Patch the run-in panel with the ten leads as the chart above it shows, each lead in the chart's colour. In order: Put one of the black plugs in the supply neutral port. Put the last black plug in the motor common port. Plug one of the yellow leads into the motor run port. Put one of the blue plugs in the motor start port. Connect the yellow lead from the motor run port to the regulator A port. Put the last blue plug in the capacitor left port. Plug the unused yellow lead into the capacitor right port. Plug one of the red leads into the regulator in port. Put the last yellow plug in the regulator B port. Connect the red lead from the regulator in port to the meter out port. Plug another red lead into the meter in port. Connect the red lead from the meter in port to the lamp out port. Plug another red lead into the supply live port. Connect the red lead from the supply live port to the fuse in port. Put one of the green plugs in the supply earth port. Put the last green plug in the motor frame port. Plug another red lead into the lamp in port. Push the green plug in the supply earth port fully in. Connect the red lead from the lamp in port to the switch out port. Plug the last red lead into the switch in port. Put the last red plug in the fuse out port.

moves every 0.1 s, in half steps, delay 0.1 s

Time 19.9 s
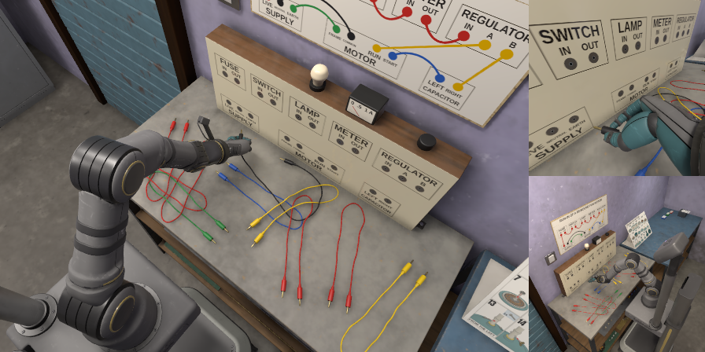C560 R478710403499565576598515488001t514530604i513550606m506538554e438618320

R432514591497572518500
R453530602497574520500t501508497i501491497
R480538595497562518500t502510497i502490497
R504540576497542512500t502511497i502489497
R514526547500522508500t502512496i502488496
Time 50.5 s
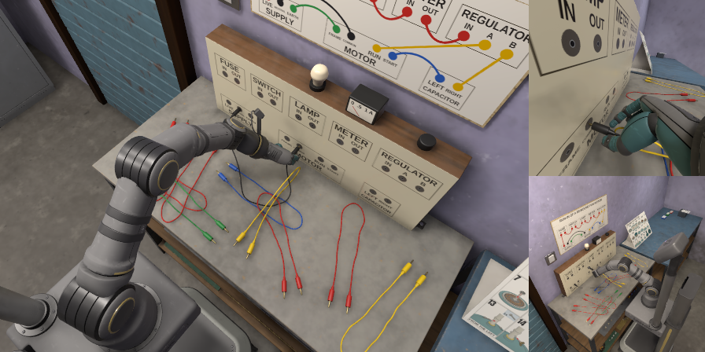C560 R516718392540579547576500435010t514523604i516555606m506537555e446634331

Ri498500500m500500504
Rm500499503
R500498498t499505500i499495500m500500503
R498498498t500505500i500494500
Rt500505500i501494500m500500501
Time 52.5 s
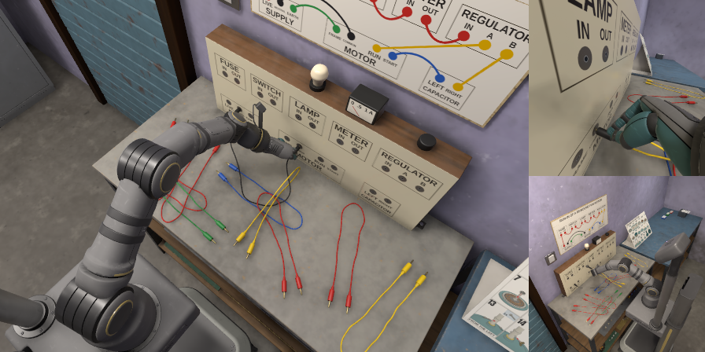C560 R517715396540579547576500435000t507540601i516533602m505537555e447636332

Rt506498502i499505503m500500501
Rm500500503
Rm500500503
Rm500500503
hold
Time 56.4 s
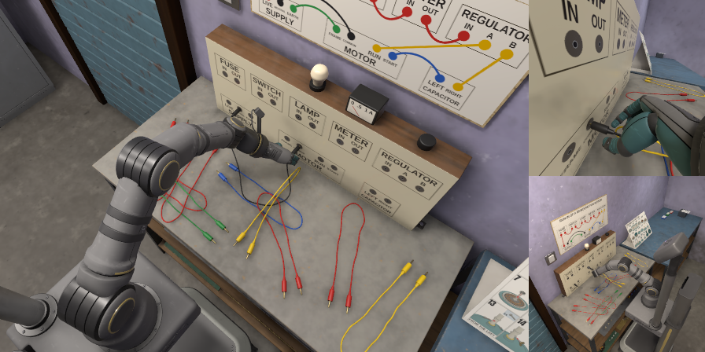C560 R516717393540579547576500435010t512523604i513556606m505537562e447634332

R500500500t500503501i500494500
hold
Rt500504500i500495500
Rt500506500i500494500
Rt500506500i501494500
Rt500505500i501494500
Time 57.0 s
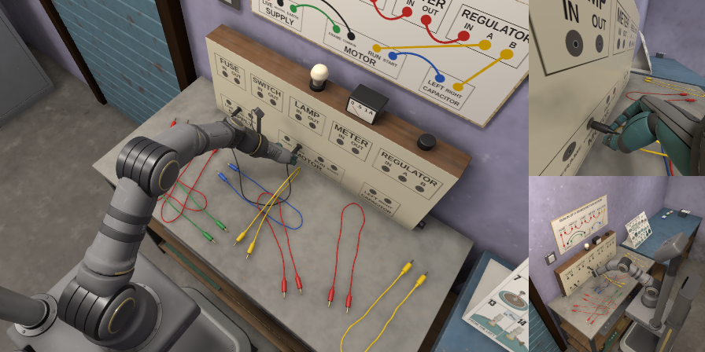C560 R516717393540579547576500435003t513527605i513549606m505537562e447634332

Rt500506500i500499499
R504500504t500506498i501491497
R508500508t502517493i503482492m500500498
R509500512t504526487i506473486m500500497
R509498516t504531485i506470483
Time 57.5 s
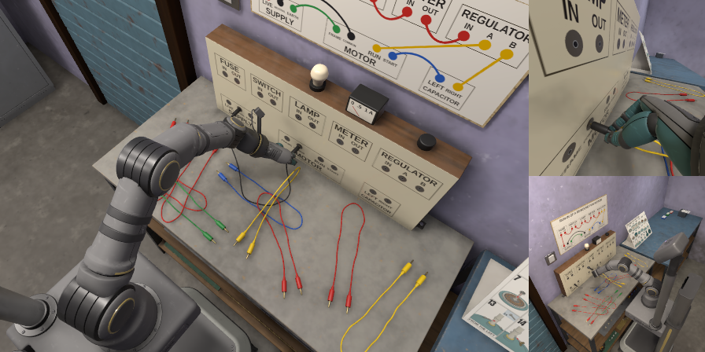C560 R516717393540579547576500435000t512530605i514544606m505537562e447635332

R507498518t504529486m500500497
R507496518m500500497
Rt506526487
R509496514m500500497
hold
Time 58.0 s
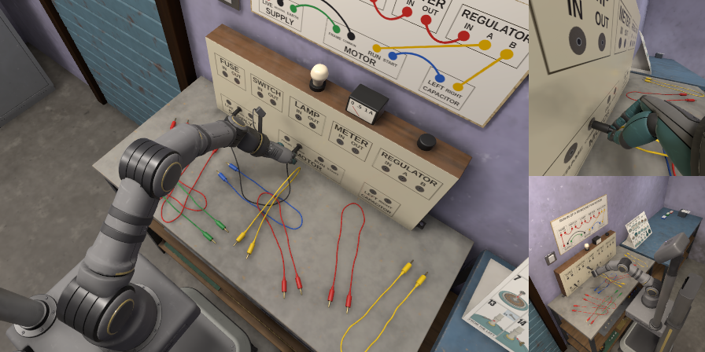C560 R517718393540579546575500434000t510536603i514544606m505537557e447636332

R507494514
Rm500500498
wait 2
R502494508t506522489i505475486
R500494502t505509496i502489494m500500503
Rt504494500i500506499m500499506
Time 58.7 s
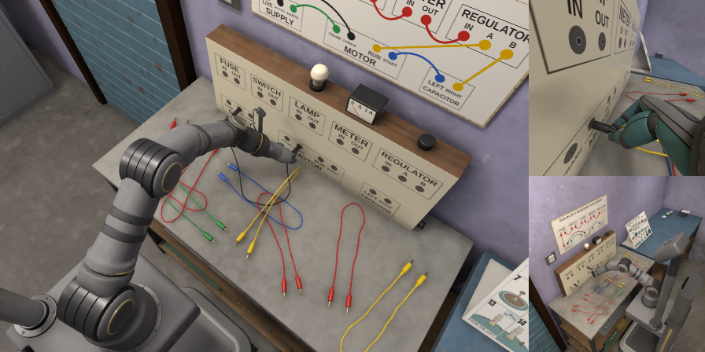C560 R517718393540579546575500434000t509536603i514543605m505537554e447636332

R500496502t503488501i499512500m500499507
Rt503488501i499513500m500500505
Rt502489501i499512500m500501503
R500498498t501496500i500505500
Ri500500501m500500501
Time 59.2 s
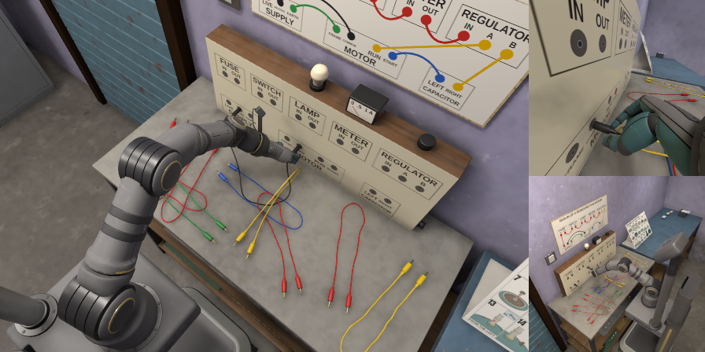C560 R517718394540579547576500435010t513524604i513555605m505536561e447635332

Rt500501500
Ri500498500
R500500498
R500500496
hold
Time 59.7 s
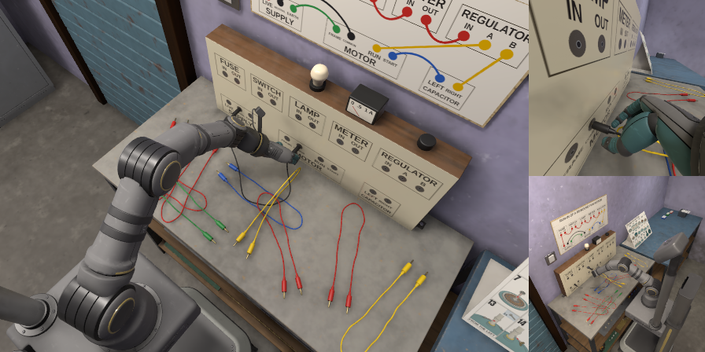C560 R516717393540579547576500435010t513523604i513555605m505536562e447635332

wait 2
R500498498t500502500i500498500
R498498496t500504500i500496500
hold
R500498498t500504500i500496500
Rt499504500i500496500
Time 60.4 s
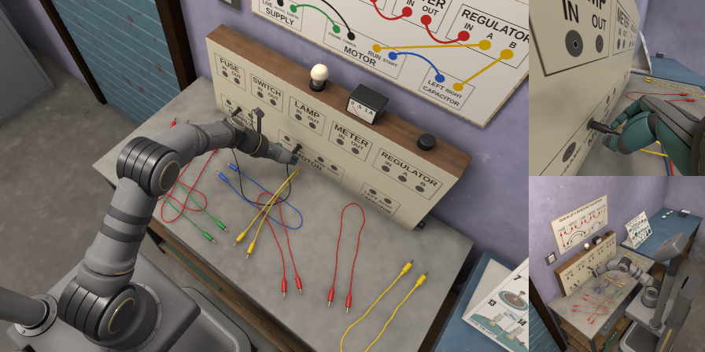C560 R516717393540579547576500435006t513526604i513552605m505536562e447634331

Rt499504500i500496500
Rt499504500i500495500
Rt500504500i501495500
R502500502t500504500i500495500
R506500506t501503499i501496499
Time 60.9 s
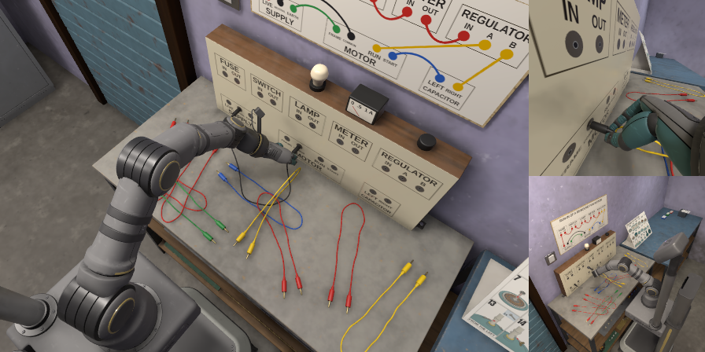C560 R516717393540579547576500435000t512531605i513547606m505536562e447634331

R506500510t501511496i502489495m500500498
R509500512t503518492i504482491m500500497
R507498514t504523489i505477488
R505498514t504525488i505474486m500500497
R505496512t505525487i506474485m500500497
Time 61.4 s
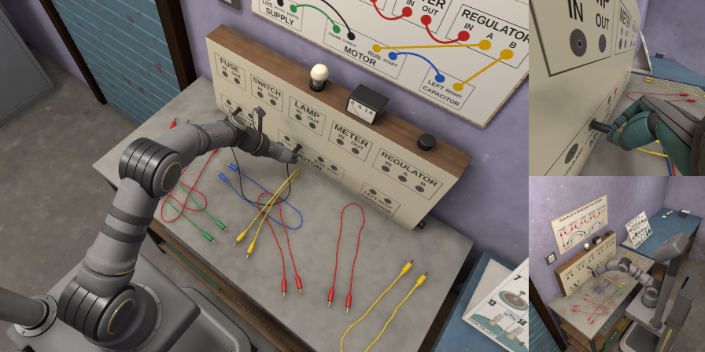C560 R517718394540579546576500434000t511534603i514546605m505536560e447636332

R506496510t505524488
Rm500500497
hold
R504494510
Ri505475486m500500498
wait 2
R502494504t506520490i505478488
R500494498t504508496i502490495m500500502
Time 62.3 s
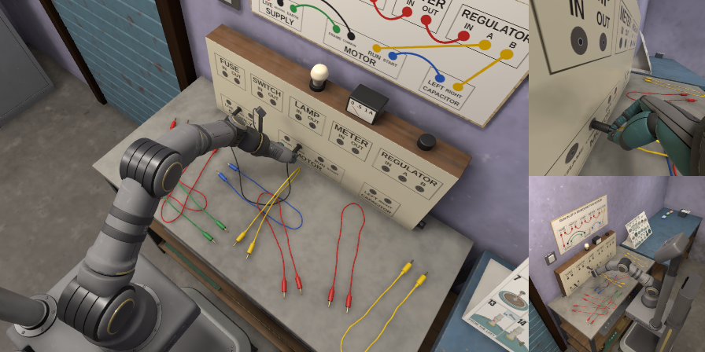C560 R517718394540579546575500434000t510535603i514544605m506537554e448636332

Rt503494501i500505500m500500506
R500494498500498498500t502489502i499511501m500500505
R500496500t503489502i499512501
Rt502490501i499510501m500500502
Rt500496500i499504500
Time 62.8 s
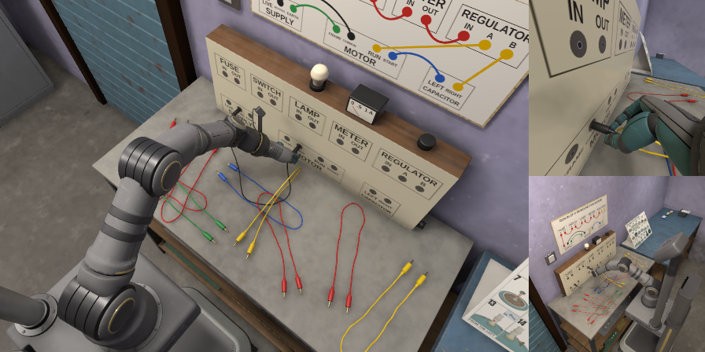C560 R517717394540579546576500435006t512526605i513553605m506537559e447635332

Rt500500499i499500500m500500502
Ri500498500m500500502
Rt500501500
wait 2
R500498498t500504500i501494500
R498498496t500505500
R498498496502500502500i501494500
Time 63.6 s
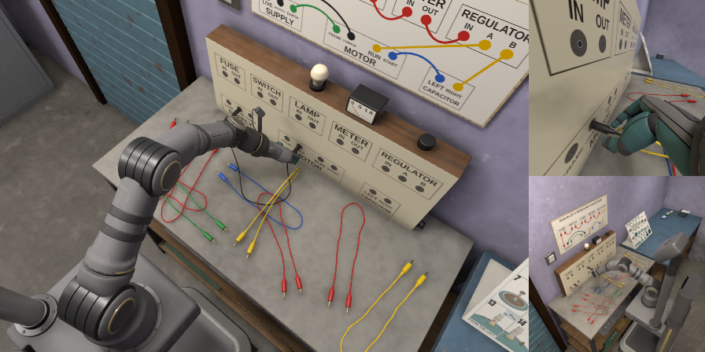C560 R517717394540579546576499435009t513524605i513555606m506536562e447635332

R500498498t499504500i500494500
Rt499504500i500494500
R502498500500500500500t499504500i500494499
Rt500505500i500496499
Rt501504499i501494498
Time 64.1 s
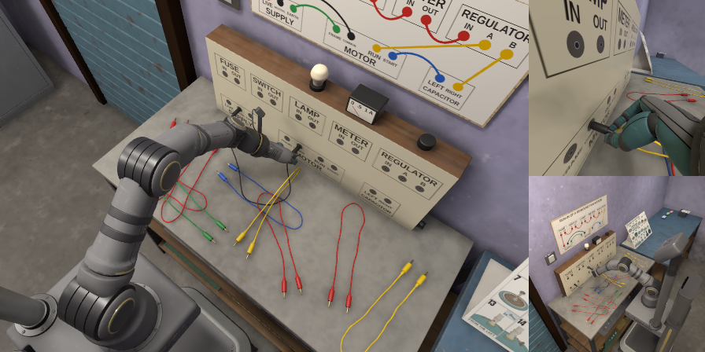C560 R517717393540579547576500435000t512530605i513547606m506536562e447635331

R502500502t502513495i503485494m500500498
R504500506t503521491i505476489m500500497
R507500512t503525488i505472486
R509498518t504526487i505471484m500500497
R509496520m500500497
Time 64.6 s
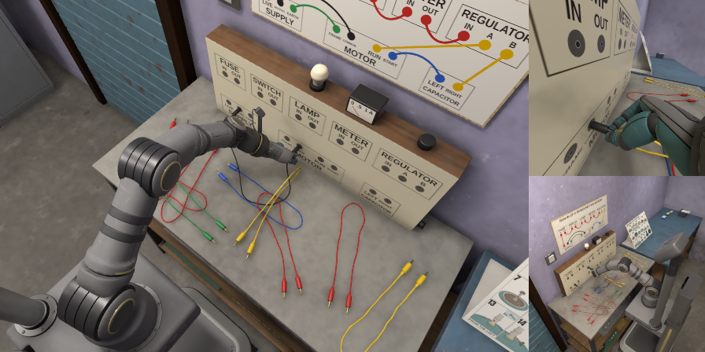C560 R517717393540579547576500435000t512533604i514545606m506537560e447635332

R507492522
Rm500500497
R509492518
hold
R509492518i506472484m500500498
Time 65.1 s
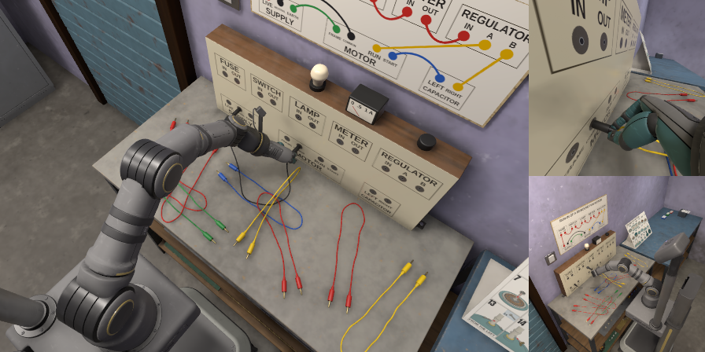C560 R517718394540579546575500434000t510535603i514544606m506537555e448637332

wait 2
R504492508t505520490i505475486
R500492500t504509496i502488494m500500503e490488498
R500494498t503495501i500503499m500500505
R500494498t503491502i499509500
Rt503490502i499510500m500500504
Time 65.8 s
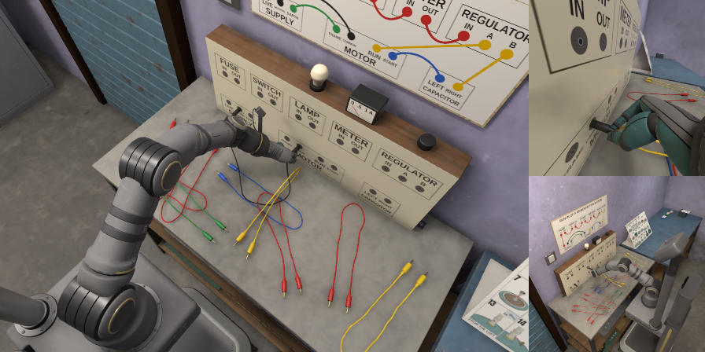C560 R517718394540579546576500435000t511534603i514545605m506536556e447636332

Rt502491501i499509500
Rt500497500i499504500
Ri500501500m499500502
Ri500498500
hold
R500498498m500500502
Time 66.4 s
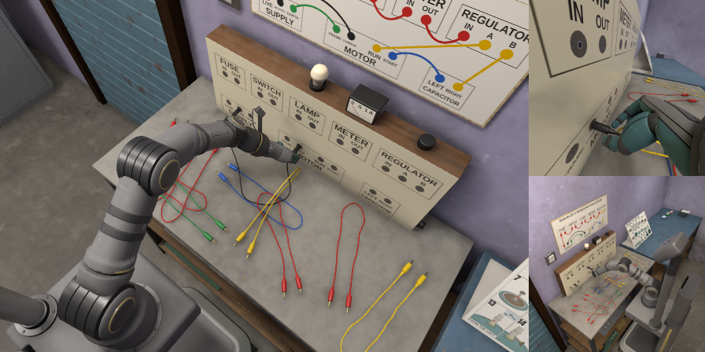C560 R517717394540579547576500435008t513525604i513554605m505536561e446635332

Rm500500501
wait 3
Rt500505500i501495500
hold
hold
Rt500505500i500495500
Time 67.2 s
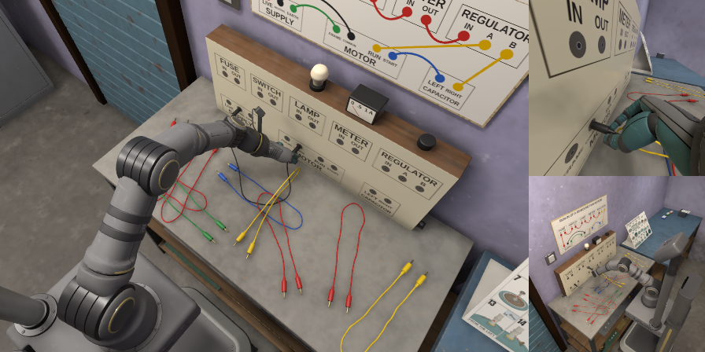C560 R517717393540579547576500435002t513529604i514549605m505536562e446635332

Rt500504500i500495500
Rt500505500i500498500
Rt501507497i502492497m500500499
Rt502514494i503486493m500500497
Rt502519491i504480490
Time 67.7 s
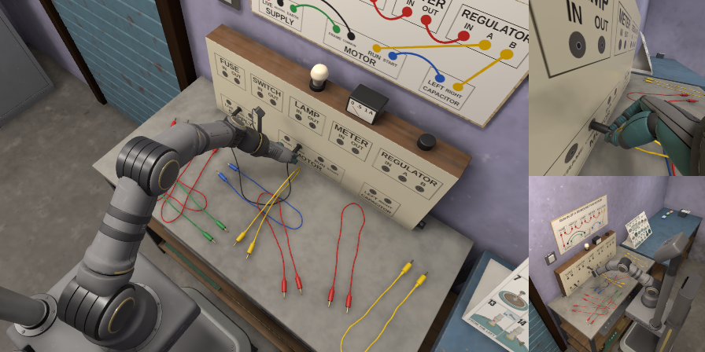C560 R517717393540579547576500435000t513532605i514547606m505536562e446635332

Rt502520492i503480491m500500497
Rt502520492i503480491m500500497
hold
Rt503520491i504479490m500500497
Rt503521490i504478489
Rt503522490m500500497
hold
R502498502t503523489i504477488m500500498
R504498504i504476488m500501498
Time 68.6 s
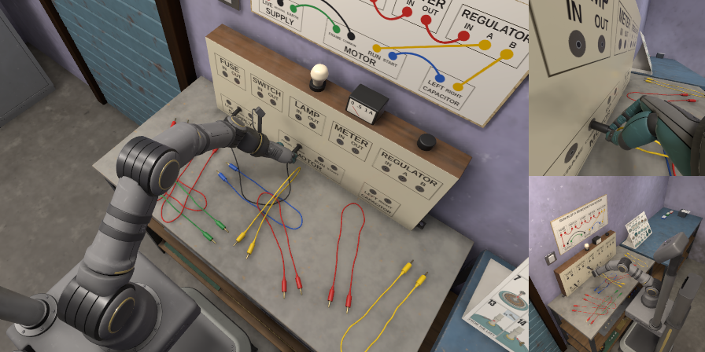C560 R517717393540579547576500435000t512533604i514546605m505537554e446635332

Rt504525488i505475486
R504498504t504526487i505473485
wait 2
R506496510
R507496516
R507496520
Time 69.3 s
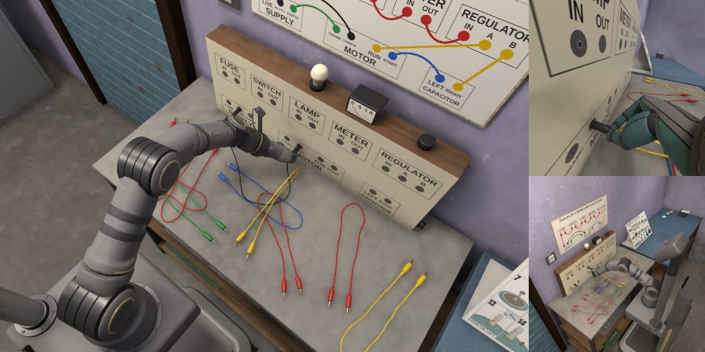C560 R517718394540579546576500435000t511534604i514545605m505538553e447636332

R507492522
R509492520
R511492518
hold
R509494518
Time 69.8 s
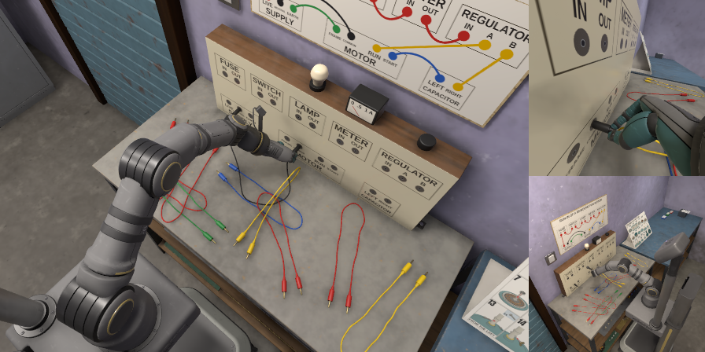C560 R517718394540579546575500434000t510535603i514545605m505538553e447637333

hold
hold
R504494506
R500494498t505515493i504482491m500500502
R500494496t504498499i501499498m500500504
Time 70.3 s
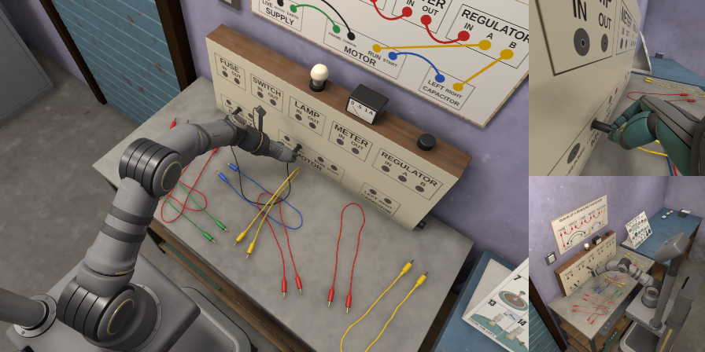C560 R517718394540579546575500434000t510536603i514545605m505538553e447637333

R498490494t502486501i499512500m500498507
R491474486t502485501i499514500m500499507
R483456477500494500500t502485501i499514500
R478446465500474500500t500493500i499507500m500501503
R476444457500450502500t500498500i500501500
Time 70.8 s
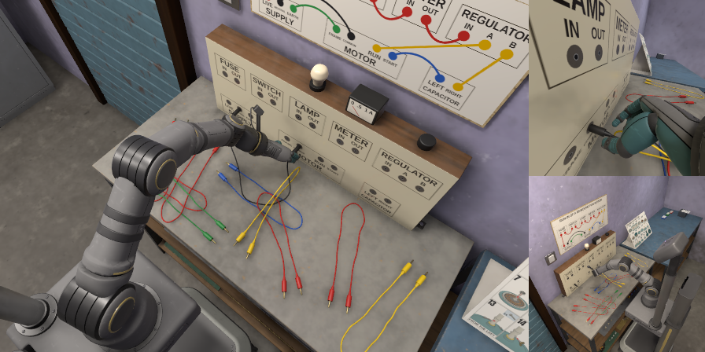C560 R515713392539579548577500436015t513520604i513559605m505536561e446632331

R476452449502432502500m500500501
R473462445502426502500
R471478445500426504500
R471488445500428506500e526454407
R472496449498430506500e555468393
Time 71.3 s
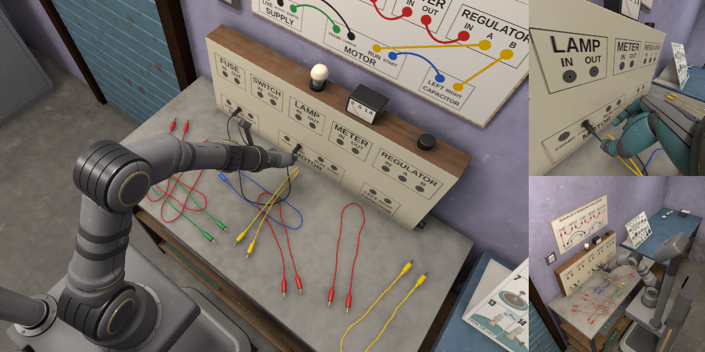C560 R509705383514578561597501476016t513520604i513559605m505536562e441617316

R476498451500432504500
R476498457500432502500
R478500461502432502500
R478502463502432502500
R480502463504428504500
